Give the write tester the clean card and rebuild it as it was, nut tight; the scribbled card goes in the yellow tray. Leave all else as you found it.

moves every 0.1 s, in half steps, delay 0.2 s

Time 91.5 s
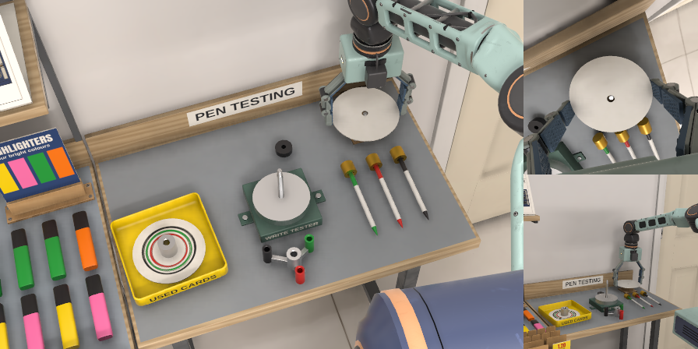C556 R528774470500600500599500513122e571682397

R447448442500518498500e495444477
R446450440500518500500
R445452442498518500500
R449454445498518500500
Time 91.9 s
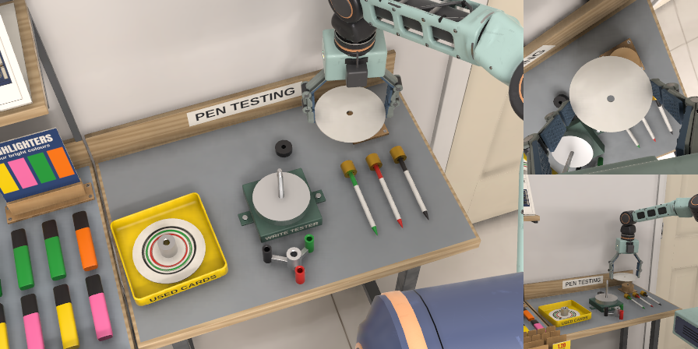C556 R517763459500600501600500501122e571670392

R458464456498514500500
R472476468498508502500
R486488484498504502500
hold
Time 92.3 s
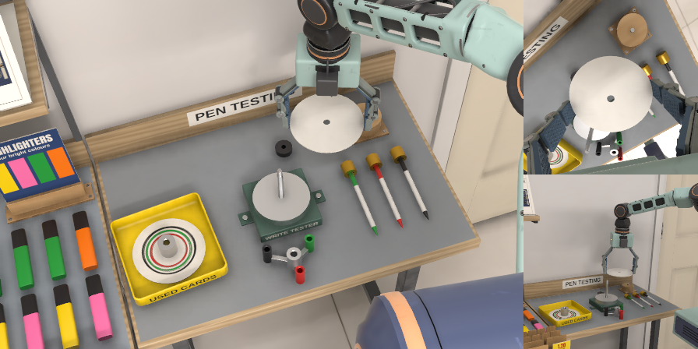C556 R508755449500600500599500490122e567662387

hold
hold
R484500482e500498498
R467500463e493490495
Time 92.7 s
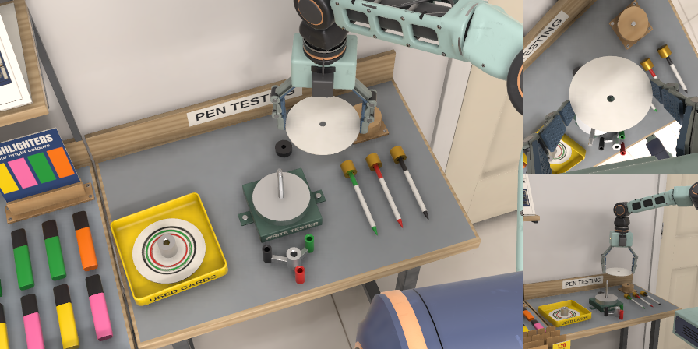C556 R508754448500600500599500489122e567662387

R454500449e485482490
R447500444e479480489
R444500440e477482489
R447500442e477484491
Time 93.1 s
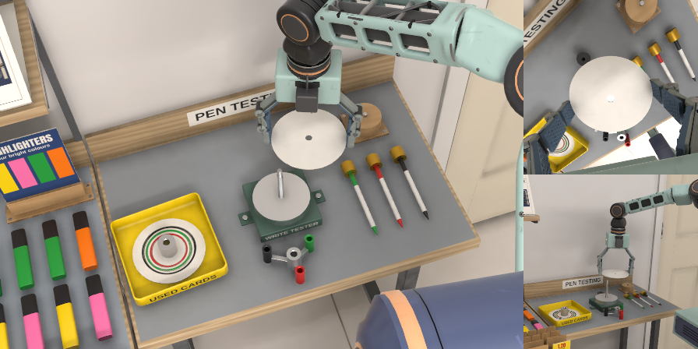C556 R499754438500600500599500489122e564658386

R460506456e480492495
R474512472e486500500
R489520488e494506503
R497524495e497508506
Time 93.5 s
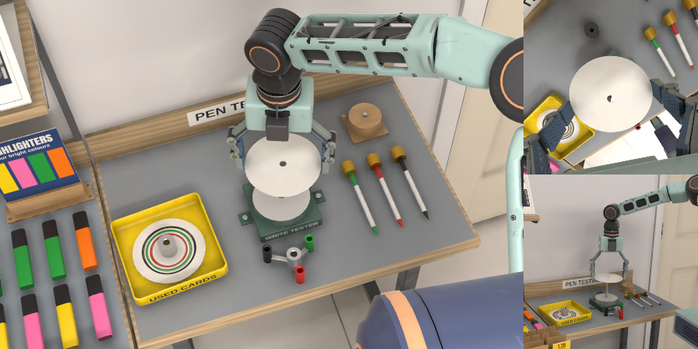C556 R490755429500600500599500489122e560656384

R500524500e499510508
R502526500e501510508
R502534500e499514510
R500542500e496518512
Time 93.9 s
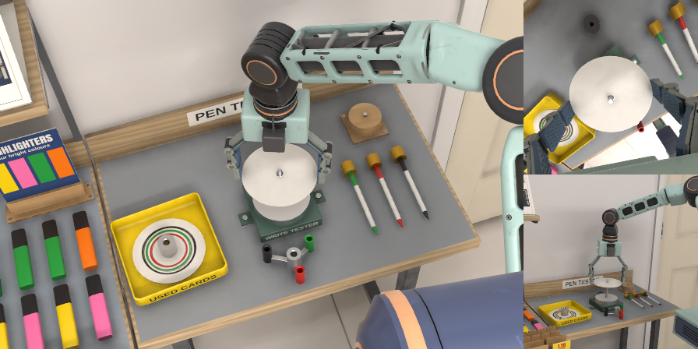C556 R489760428500600500599500489122e559658385

R500550500e494522515
R500556500e494524515
R500548502e494522513
R500534500e495516509
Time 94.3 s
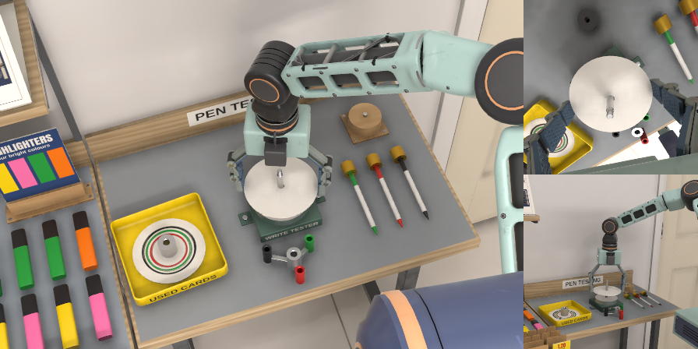C556 R489772428500600500599500489122e558663389

R500516500e497508504
Re500502500
hold
hold
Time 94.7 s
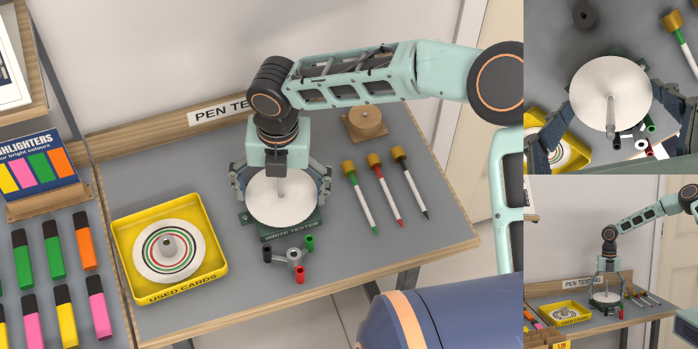C556 R489776428500600500599500489122e557665390

R500500500500500500512
hold
hold
hold
R498498500500500498494
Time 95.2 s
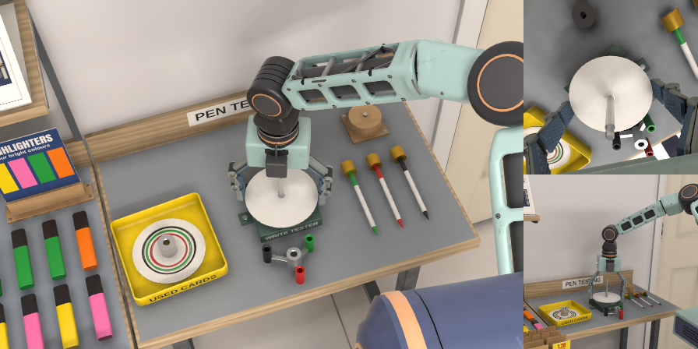C556 R489776428499600500599500489133e557665390

R487486494
R469476488500500500478
R442476478
R420484469500500500472e450504499
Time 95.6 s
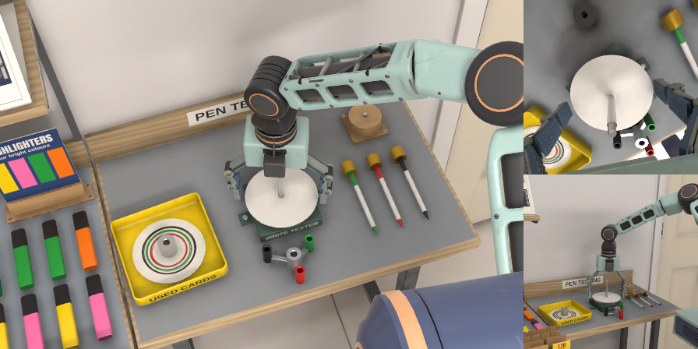C556 R487774427500600500599500489126e555664389

R410486463e439510500
R410488463500500500474e436510495
R410488463e434512493
R408488463500500502472e435514491
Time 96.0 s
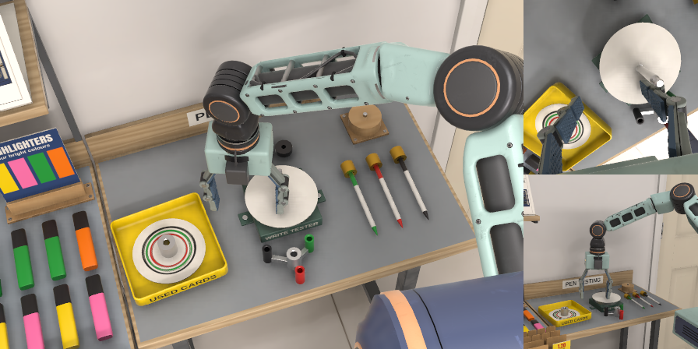C556 R470770421500600500599500489093e542665389

R410486465e433516489
R416488466502500500485e435518487
R429492472
R448494479
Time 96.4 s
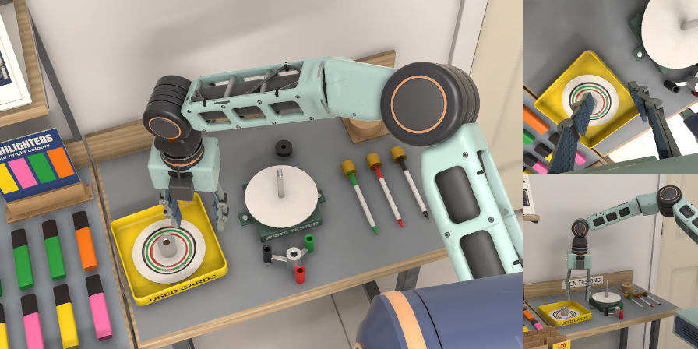C556 R450767413500600499599500489059e527669386

R473496490
R492498497
hold
hold
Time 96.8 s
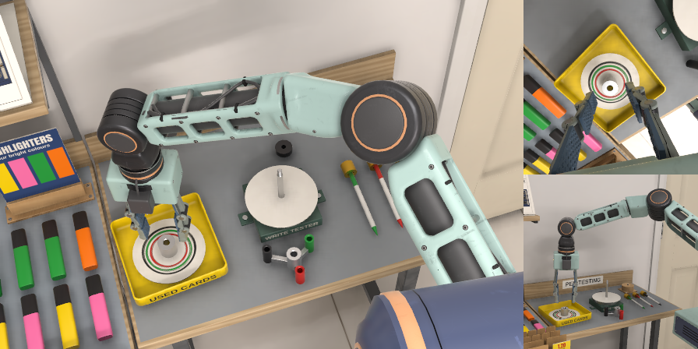C556 R441766409501600500599500489052e521671385

R500516502
R500534502
R498546500
R500550498
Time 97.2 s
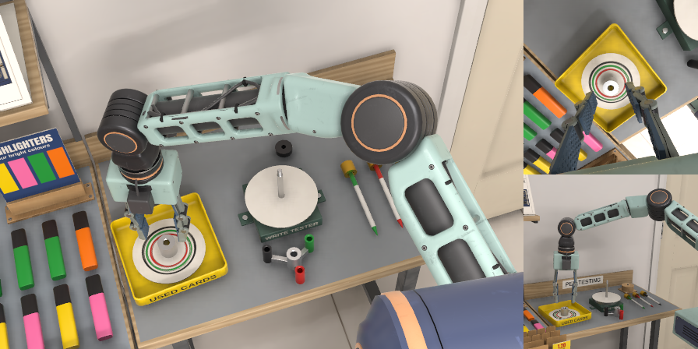C556 R441768409500600500599500489052e521671385

R500544500
R500530500
R500514500
R500504500
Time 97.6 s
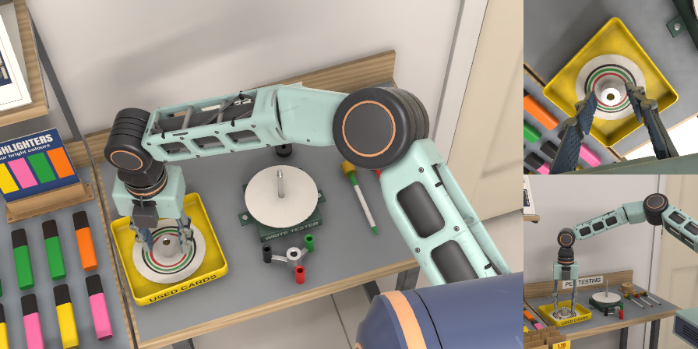C556 R441778409500600500599500489052e519676386

hold
R500500500500500500467
hold
hold
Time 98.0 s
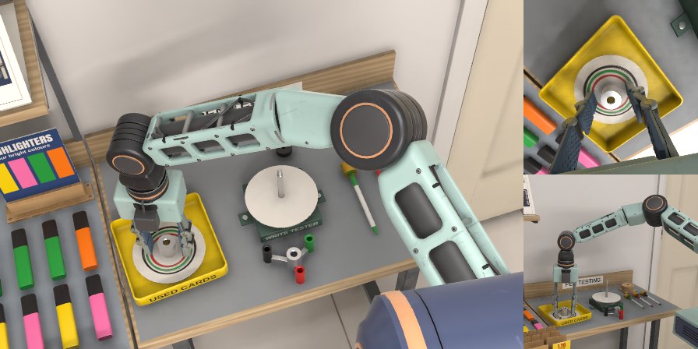C556 R441780409500600500599500489051e519676386

hold
hold
hold
hold
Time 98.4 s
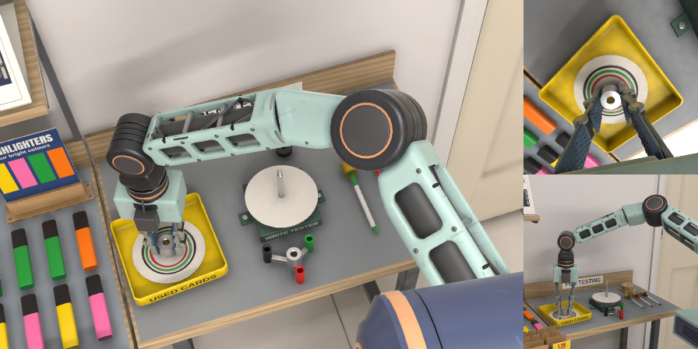C556 R441780409500600500599500489027e519676386

hold
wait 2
R502500500501500508500
R504498501502500518500e544486516
R506498501502500527500
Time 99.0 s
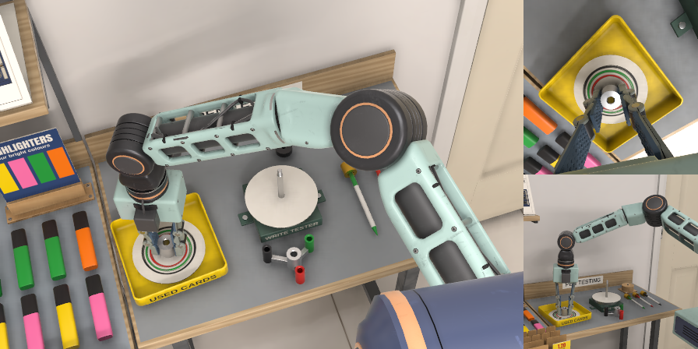C556 R441780409498600501599502489027e521676387

R508496501502500531500
R508494499502500529500
R506492499501500524500
R502486498500500514500
